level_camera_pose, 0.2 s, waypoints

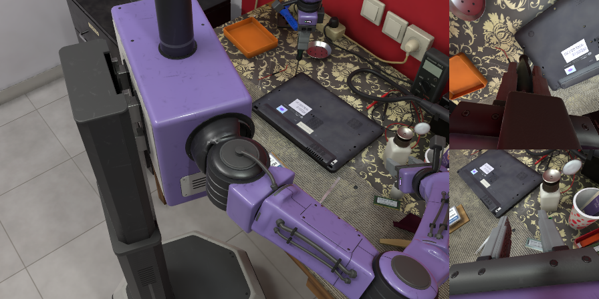R 404 918 696, -9 57 81, 99 0 10, 42. L 225 936 1165, -1 100 0, -7 0 -100, 23. Base. Camera 1096, 0 78 63, 100 1 0
R601729424491557581599500510042 L556734541499600500493500400023 B500500500

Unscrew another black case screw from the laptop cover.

R601730424491558581599500510042 L556734541500600500491500400000
